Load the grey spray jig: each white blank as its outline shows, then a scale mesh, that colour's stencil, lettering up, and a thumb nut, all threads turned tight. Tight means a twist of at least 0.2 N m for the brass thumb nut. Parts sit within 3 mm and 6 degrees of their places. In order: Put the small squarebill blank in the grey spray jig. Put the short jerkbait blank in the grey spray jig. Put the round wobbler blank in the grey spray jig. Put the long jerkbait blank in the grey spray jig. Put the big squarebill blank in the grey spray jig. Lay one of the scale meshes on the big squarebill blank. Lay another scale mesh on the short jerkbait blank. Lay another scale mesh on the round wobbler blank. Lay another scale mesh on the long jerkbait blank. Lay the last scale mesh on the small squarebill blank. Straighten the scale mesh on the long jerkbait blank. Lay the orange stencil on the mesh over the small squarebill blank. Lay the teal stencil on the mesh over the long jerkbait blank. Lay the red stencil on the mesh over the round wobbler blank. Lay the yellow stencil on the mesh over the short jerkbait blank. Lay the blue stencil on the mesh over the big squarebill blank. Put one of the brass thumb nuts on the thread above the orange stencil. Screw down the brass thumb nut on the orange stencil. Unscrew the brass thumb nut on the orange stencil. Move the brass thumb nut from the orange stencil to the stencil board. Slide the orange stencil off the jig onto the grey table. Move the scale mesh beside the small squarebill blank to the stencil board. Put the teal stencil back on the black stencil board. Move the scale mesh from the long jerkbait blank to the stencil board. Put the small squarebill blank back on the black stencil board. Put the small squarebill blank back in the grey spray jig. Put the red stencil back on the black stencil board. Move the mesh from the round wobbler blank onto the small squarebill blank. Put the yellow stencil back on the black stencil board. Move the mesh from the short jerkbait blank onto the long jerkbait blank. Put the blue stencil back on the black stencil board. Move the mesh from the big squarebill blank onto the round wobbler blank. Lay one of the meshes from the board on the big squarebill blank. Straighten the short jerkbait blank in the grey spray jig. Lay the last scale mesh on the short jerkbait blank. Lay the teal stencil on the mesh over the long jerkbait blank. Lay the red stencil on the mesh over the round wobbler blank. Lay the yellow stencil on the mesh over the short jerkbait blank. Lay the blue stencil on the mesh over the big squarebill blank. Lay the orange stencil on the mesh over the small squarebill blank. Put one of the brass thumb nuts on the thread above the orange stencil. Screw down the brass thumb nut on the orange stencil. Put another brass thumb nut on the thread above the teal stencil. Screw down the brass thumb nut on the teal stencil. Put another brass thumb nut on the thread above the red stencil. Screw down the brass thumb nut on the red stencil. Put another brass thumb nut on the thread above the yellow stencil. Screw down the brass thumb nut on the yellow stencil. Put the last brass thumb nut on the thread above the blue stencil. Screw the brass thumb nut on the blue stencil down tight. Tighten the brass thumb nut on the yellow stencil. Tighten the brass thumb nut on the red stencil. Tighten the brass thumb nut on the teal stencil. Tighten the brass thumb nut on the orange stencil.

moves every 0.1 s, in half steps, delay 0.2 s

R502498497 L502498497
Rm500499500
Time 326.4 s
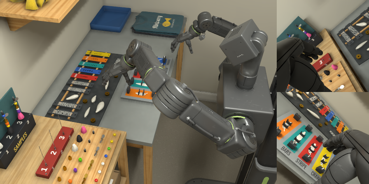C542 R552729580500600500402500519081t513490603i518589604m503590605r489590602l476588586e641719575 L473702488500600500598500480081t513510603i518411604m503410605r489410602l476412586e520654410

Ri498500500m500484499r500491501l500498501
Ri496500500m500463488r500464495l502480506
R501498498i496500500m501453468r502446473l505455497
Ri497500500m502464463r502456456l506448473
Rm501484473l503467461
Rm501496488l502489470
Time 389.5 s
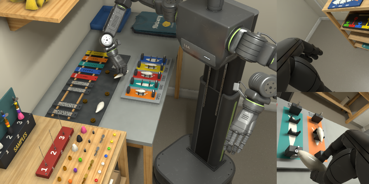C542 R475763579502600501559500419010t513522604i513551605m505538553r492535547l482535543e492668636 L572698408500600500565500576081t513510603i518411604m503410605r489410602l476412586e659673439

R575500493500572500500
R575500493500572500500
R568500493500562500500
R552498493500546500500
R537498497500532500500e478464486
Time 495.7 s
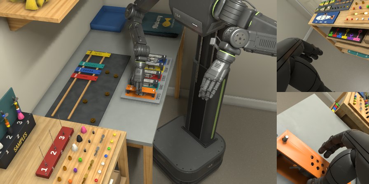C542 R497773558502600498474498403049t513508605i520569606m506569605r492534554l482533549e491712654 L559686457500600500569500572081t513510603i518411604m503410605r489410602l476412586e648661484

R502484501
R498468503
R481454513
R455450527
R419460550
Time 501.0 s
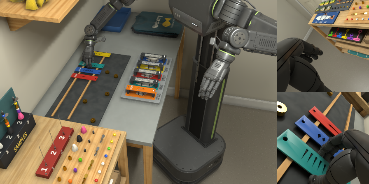C542 R422781625501600498474498403034t513515604i520562605m505562605r492534553l483533548e479690667 L559686458500600500569500572081t513510603i518411604m503410605r489410602l476412586e648661484

R520432483
R544422458i500493499m500494499r500500498l500500498
R572428429
R599444406r500500498l500501498
R614462395500500500500
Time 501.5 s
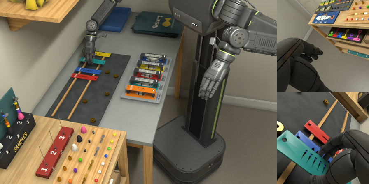C542 R428768619500600498474499403034t513515604i520561606m506561605r492533550l482533545e479678675 L559686458500600500569500572081t513510603i518411604m503410605r489410602l476412586e648661484

R621476396
R621486403r499501499l500501499
R621492410
R627496415
R636498419
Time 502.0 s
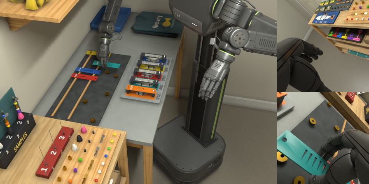C542 R453764599500600499474500403034t513515604i520561606m506561605r492534548l482535543e479674676 L559686458500600500569500572081t513510603i518411604m503410605r489410602l476412586e648661484

R642496425r500501499
R644496432
R647496439497500500500
R641500447
R620504459
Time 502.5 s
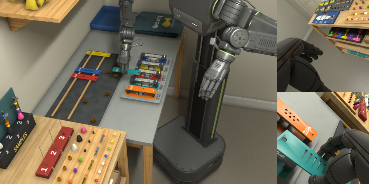C542 R484763583500600499474499403034t513515604i520561606m506561605r491535547l482535543e484688674 L559686458500600500569500572081t513510603i518411604m503410605r489410602l476412586e648661484

R590512472
R553522485
R526526495
R510520500
hold
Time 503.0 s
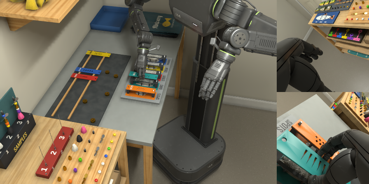C542 R502766577500600498474498403034t513515604i520561606m506561605r491535547l482535543e492700671 L559686458500600500569500572081t513510603i518411604m503410605r489410602l476412586e648661484

hold
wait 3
R499500502
hold
R498500503
hold
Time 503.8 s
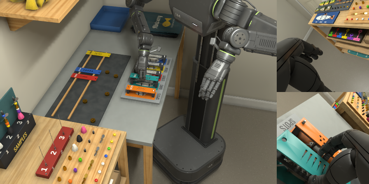C542 R502768577501600498475498403034t513515604i520561606m506561605r491535547l482535543e492701670 L559686458500600500569500572081t513510603i518411604m503410605r489410602l476412586e648661484

hold
hold
R503502502
R503504502498500499500
R503508502
R502510501
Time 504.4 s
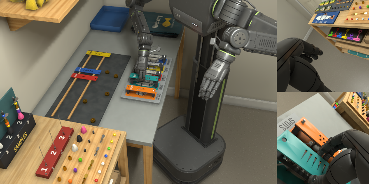C542 R502768577501600498475498403034t513515604i520561606m506561605r491535547l482535543e492701670 L559686458500600500569500572081t513510603i518411604m503410605r489410602l476412586e648661484

R502512501
R500512503
R500512503
R500510503
R502510501
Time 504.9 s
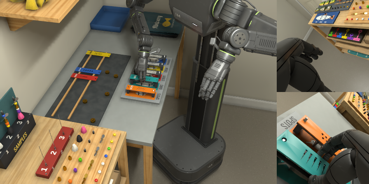C542 R502771577501600497475498403034t513515604i520561606m506561605r491535547l482535543e493702670 L559686458500600500569500572081t513510603i518411604m503410605r489410602l476412586e648661484

R502510501t500509499i499495499m500495499r500501500
R500508503t500503500i500498500m500498500
R500504503500500497500t500499500i500501500m500501500r500499500
Rt500499500i500502500m500502500r500499500
Rt500499500i500502500m500502500
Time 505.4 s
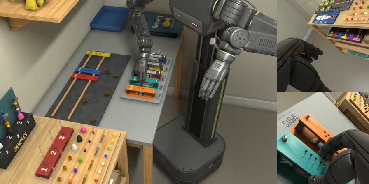C542 R502773577502600497475498403036t513513605i520561606m506561606r492536547l482535543e493703670 L559686458500600500569500572081t513510603i518411604m503410605r489410602l476412586e648661484

Rt500498500i500503500m500503500
Rt500495500i500507500m500506500r500500501l500500501
Ri500507500m500506500l501498502
Rt500497500r500499505l500498504
Rr500499504l500499503
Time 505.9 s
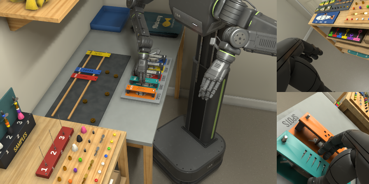C542 R502773577502600497475498403046t512509605i520568606m506568606r492535548l482534544e493702670 L559686458500600500569500572081t513510603i518411604m503410605r489410602l476412586e648661484

R502492501
R502480501t500501500r500500502l500500501
R492464504l500500501
R477454508r500500502l500500501
R447454515r500500502l501500501
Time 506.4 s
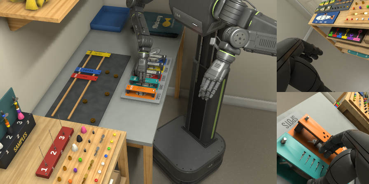C542 R502770577502600497475498403049t512509605i520570606m506569606r492534553l482533547e492701670 L559686458500600500569500572081t513510603i518411604m503410605r489410602l476412586e648661484

R411464524l501500501
R380478531r500500502l500500501
R361488534500500503500r500500501l500500501
R350494536l500500501
R348496538
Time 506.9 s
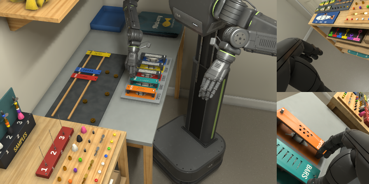C542 R483763582502600498475498403048t512509605i520570606m506569606r492534555l482533549e484688673 L559686458500600500569500572081t513510603i518411604m503410605r489410602l476412586e648661484

R348498538l500500501
R348498538
R348496538500502503500
R347496536
R350500536
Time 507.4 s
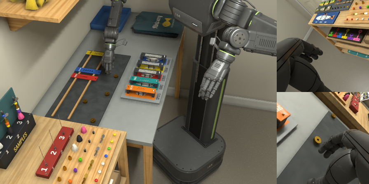C542 R450763589501600498475498403048t512509605i520570606m506569606r492534555l482533550e476679670 L559686458500600500569500572081t513510603i518411604m503410605r489410602l476412586e648661484

R352508535
R370520531498500503500
R398538524
R434548516
R468548509
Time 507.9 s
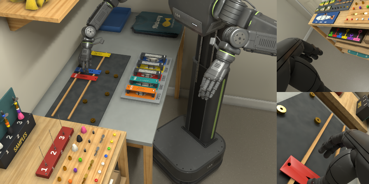C542 R419766596500600498474498403048t512509605i520570606m506569606r492534555l482533550e472686660 L559686458500600500569500572081t513510603i518411604m503410605r489410602l476412586e648661484

R492538504
hold
hold
hold
hold
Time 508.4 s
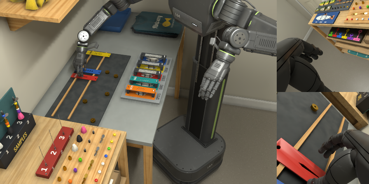C542 R415773597499600498474497403048t512509605i520570606m506569606r492534555l482533550e472692654 L559686458500600500569500572081t513510603i518411604m503410605r489410602l476412586e648661484

hold
R502500501
R502504501
R501514498501500498500
R501522498
R500528500
R502528501502500501500
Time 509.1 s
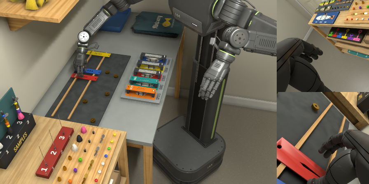C542 R415775596500600498474498403048t512509605i520570606m506569606r492534555l482533550e472693652 L559686458500600500569500572081t513510603i518411604m503410605r489410602l476412586e648661484

R502526501
R503518500
R502512501
Rt500505500i500496500m499494500
R502502501498500499500
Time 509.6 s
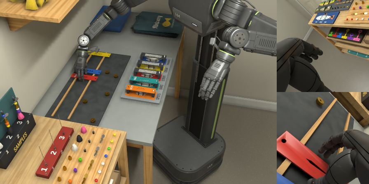C542 R415780596500600499474499403048t512509605i520570606m506569606r492534555l482533550e473696649 L559686458500600500569500572081t513510603i518411604m503410605r489410602l476412586e648661484

Ri500496500m500494500
Rt500504500i500494500m500494500
Rt500504500m500494500
Rt500499500i500494500m500499500
Ri500493500m500500499
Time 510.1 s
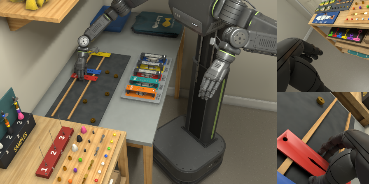C542 R415781596500600498474498403037t512514605i520564606m505562606r492534555l482533550e473697648 L559686458500600500569500572081t513510603i518411604m503410605r489410602l476412586e648661484

Rt500502500i500498500m500497499
Rt501509499i499498499m500495499r500500499l501500499
Rt501515498i499497499m500493499r500500498l501500498
Rt501516497i499495498m500493498r500500497
Rt501514498l500500498
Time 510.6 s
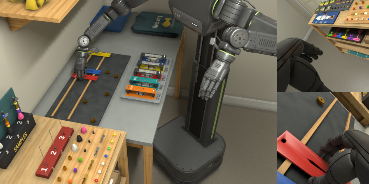C542 R415781596500600498474498403035t513513605i520561606m505560606r492534555l482533550e473697648 L559686458500600500569500572081t513510603i518411604m503410605r489410602l476412586e648661484

Ri499493499m500492498r500500498l500500498
Rr500500498
Rr500500498l501500498
hold
Rr500500498l500501498
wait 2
R502484501r500501498l500501498
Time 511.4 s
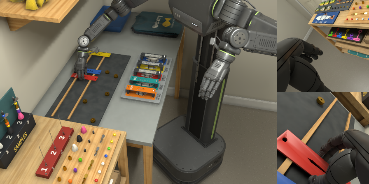C542 R415781596500600498474498403034t513514605i520560606m506560606r492533550l482534545e473697648 L559686458500600500569500572081t513510603i518411604m503410605r489410602l476412586e648661484

R504468501
R517442500
R539424501
R579422501t500514497m499492497r499501499
R618434502e513416591
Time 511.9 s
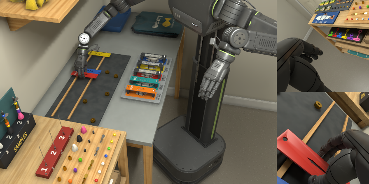C542 R417773596500600498474498403034t513514605i520560606m506560606r492534548l482535543e473691656 L559686458500600500569500572081t513510603i518411604m503410605r489410602l476412586e648661484

R646452501500498497500
R660468498
R666482498
R670490495
R670494495
